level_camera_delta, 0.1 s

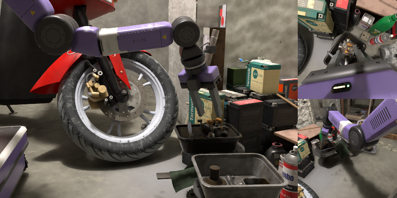R 183 259 898, 33 92 19, 77 -14 -62, 50. Camera 543, 0 23 97, 100 1 0

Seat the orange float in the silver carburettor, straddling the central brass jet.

R502500500494483501500
